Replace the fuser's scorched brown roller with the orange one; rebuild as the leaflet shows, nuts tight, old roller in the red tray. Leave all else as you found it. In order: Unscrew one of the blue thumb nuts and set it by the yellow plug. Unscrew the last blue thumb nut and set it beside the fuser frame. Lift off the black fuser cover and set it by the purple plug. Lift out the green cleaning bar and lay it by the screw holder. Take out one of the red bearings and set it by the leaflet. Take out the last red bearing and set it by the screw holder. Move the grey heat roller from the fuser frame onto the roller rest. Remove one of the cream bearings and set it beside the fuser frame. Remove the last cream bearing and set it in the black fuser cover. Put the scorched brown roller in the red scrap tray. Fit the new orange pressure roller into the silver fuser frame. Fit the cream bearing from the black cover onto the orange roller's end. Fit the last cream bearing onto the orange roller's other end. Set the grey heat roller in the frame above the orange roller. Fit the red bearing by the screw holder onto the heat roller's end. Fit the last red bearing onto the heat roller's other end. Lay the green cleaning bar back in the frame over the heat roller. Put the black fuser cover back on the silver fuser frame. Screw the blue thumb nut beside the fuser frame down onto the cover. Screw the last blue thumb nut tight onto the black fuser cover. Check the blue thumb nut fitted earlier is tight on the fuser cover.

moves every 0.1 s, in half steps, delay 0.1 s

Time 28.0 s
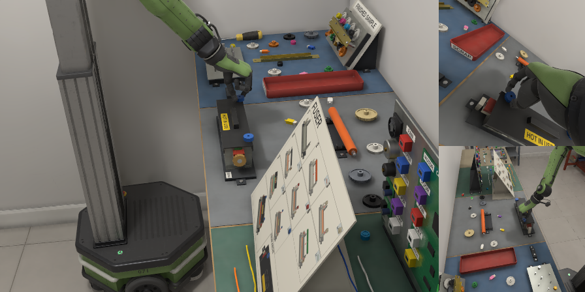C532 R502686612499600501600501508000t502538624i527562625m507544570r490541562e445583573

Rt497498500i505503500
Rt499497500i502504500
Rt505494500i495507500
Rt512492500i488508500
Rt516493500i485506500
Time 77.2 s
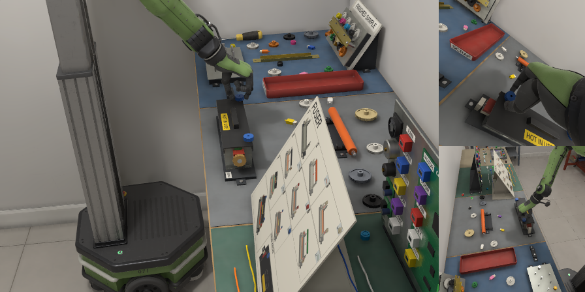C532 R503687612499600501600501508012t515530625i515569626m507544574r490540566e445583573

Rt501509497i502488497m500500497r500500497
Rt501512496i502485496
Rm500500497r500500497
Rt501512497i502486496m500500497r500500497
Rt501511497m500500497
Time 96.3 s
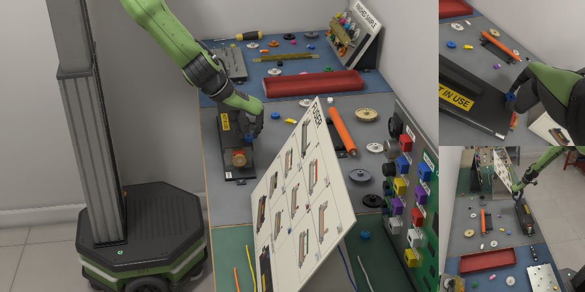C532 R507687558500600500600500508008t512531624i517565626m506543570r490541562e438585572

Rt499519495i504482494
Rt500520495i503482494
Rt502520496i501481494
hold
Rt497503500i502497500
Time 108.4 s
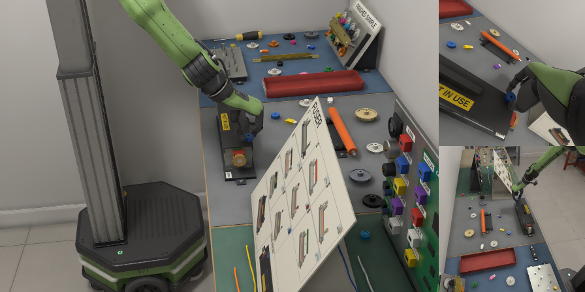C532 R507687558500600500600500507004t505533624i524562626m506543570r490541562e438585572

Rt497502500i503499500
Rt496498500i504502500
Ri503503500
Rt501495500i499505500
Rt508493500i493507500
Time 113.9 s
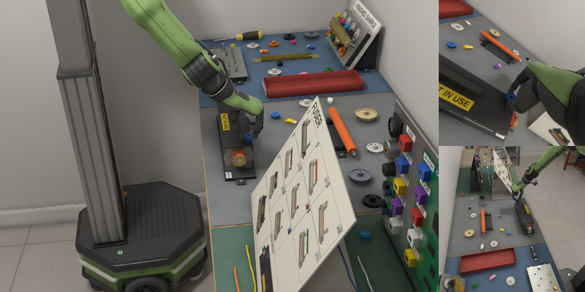C532 R507687558500600500600500507007t509531624i520564626m506543570r490541562e438585572

Rt501520496i502481494
hold
Rt504519497i497482495
Rt497502500i503498500
Rt496499500i505500500
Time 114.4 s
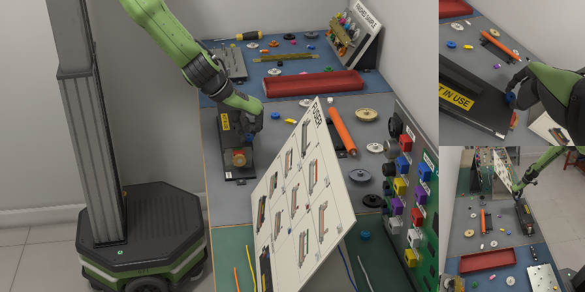C532 R507687558500600500600500507001t502535624i526560626m506543570r490541562e438585572

Rt496498500i504502500
Rt500496500i500504500
Rt507493500i494507500
Rt513492500i488507500
Rt514494500i487505500
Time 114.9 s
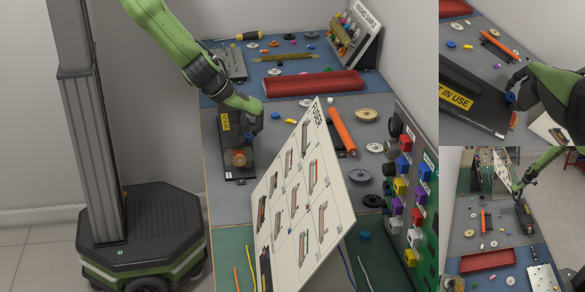C532 R507687558500600500600500507009t503530624i527565626m506543570r490541562e438585572

Rt510500499i491499499
Rt505510498i496490498
Rt503517496i501483496
Rt498517496i503482495
Ri503482495
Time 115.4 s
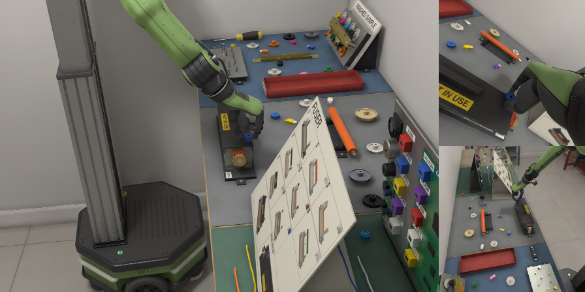C532 R507687558500600500600500508009t515531624i515565626m506543570r490541562e438585572

Rt498516496
Rt498517495i503482494
Rt499518495i504482494
Rt499519495i504482494
Rt500520496i503481495
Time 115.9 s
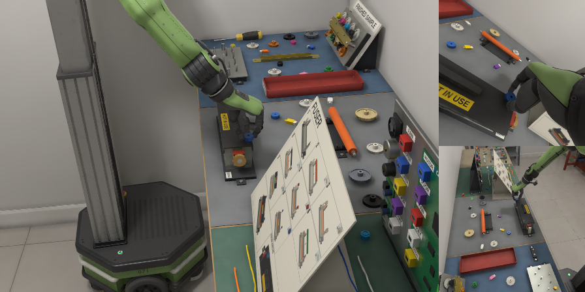C532 R507687558500600500600500507007t510531624i520564626m506543570r490541562e438585572

hold
Rt503519496i499482494
Rt507515498i498486495
Rt504510499i499491497
Rt498502500i503498499
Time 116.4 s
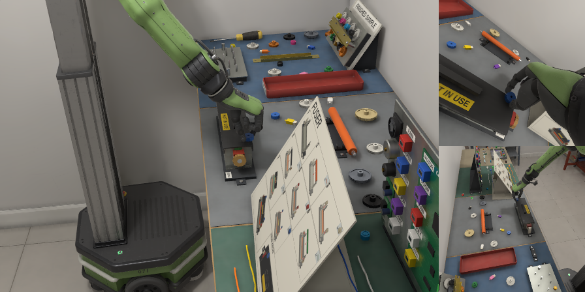C532 R507687558500600500600500507002t503535625i527560626m506543570r490541562e438585572

Rt495499500i505502500
Rt498497500i502504500
Rt504493499i495507500
Rt511492499i488508500
Rt514493500i486506500
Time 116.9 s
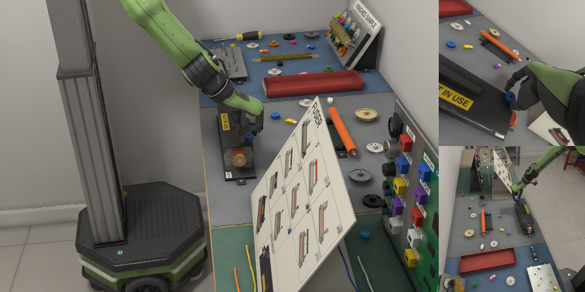C532 R507687558500600500600500507008t503531624i527565626m506543570r490541562e438585572

Rt499501500i501499500
Rt502499501i498500500m500500503r500499502
Rt504498500i497500500m500500504r500499504
Rt507499500i493502500
Rt504508500i496496500
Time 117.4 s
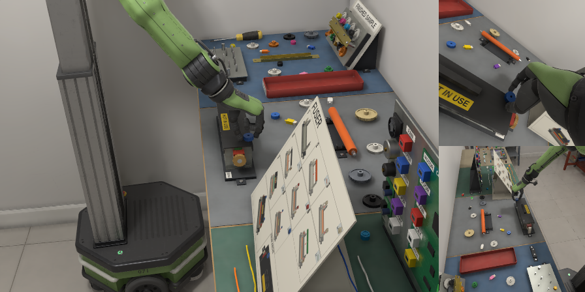C532 R507687558500600500600500508014t513526625i518568626m506543573r490540565e438585572

Rt501507500i499494500
Rt501506500i500493500
Rt500504499i500495499
Rt501508497i501491497m500500499r500500499
Rt501513496i502488496m500500497r500500497
Ri502487496
Rt501513496m500500497r500500497
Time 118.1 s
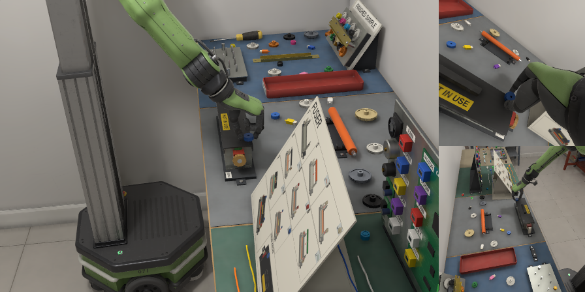C532 R507687558500600500600500508009t515530625i515566626m506543573r490540565e438585572

Rm500500497r500500497
Rm500500497
Rm500500497r500500497
hold
Rm500500497r500501497
hold
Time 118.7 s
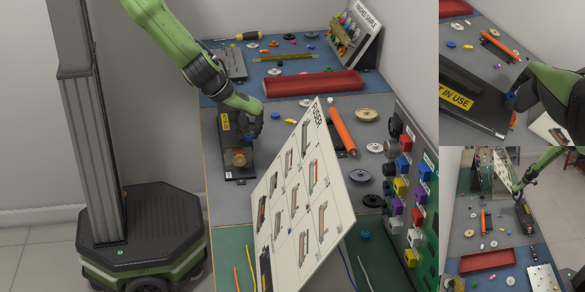C532 R507687558500600500600500508009t515531624i515566626m507543568r490541560e438585572

hold
Rm500501497r500501498
hold
hold
hold
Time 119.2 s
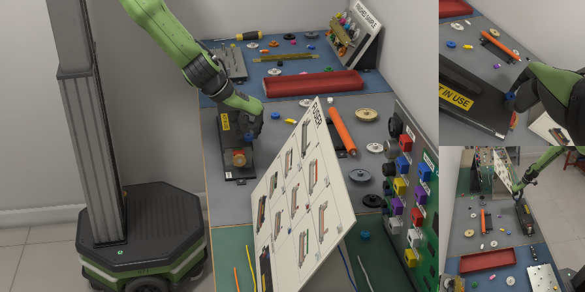C532 R507687558500600500600500508009t515531624i515566626m507544563r490542556e438585572

Rt501510497i501490497m500500501r500500501
Rt500499500i500501500m500500502r500499502
Rt500495500i500505500m500500503
Rm500500503r500499502
Rt501497500i499503500m500500503r500500502
Rr500500502
Rt502500500m500500502r500500502
Rt501504500i500496500
Rt501510498i501489498r500500501
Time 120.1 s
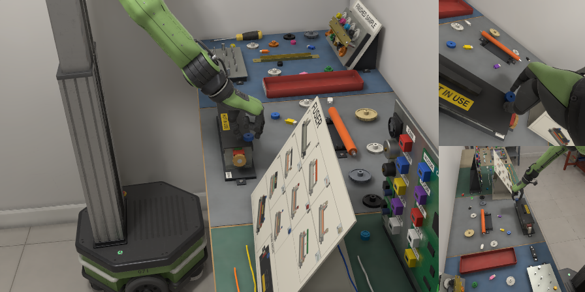C532 R507687558500600500600500507016t516526624i514571626m507544568r490541560e438585572

Rt500515497i502484497m500500501r500500501
Rt497514497i502485497
Rm500500501r500500501
Rt496513496i503486496
Rt497514496i505486496
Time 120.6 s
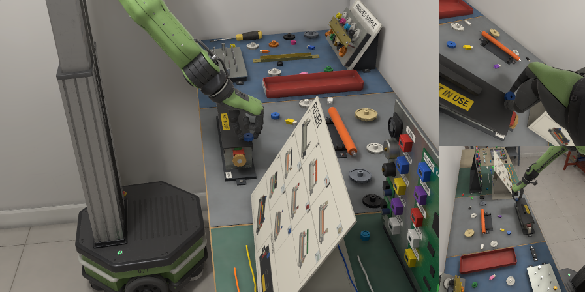C532 R507687558500600500600500508009t515531625i515566626m507544569r490541561e438585572

Rt497515496i506485496m500500501
Rt497516497i505485496
Rt498517497i503485496
Rt500518497i501485496
Ri500485496r500500501
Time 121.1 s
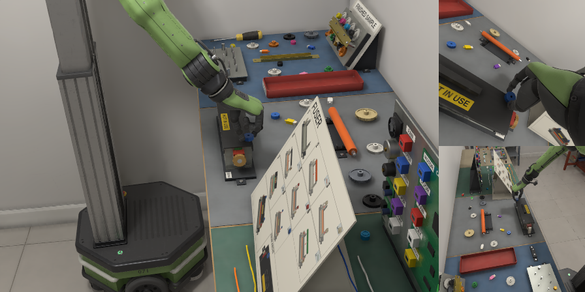C532 R507687558500600500600500507005t507533625i524563626m507544570r490541562e438585572

Rt497504500i503498500
Rt496501500i504501500
Rt495499500i504503500
Rt498497500i501504500
Rt505494500i495507500
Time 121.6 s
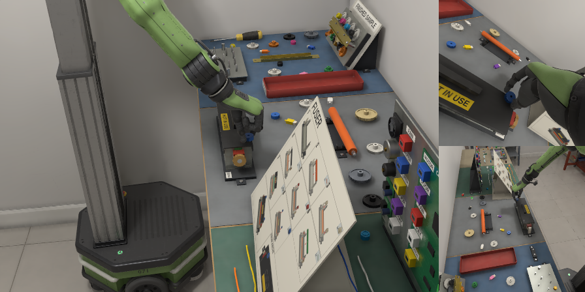C532 R507687558500600500600500507002t499535625i530561626m507544570r490541563e438585572

Rt513492500i488508500
Rt516493500i485506500
Rt512498499i489501500
Rt506506498i495493499
Rt502513497i500486497
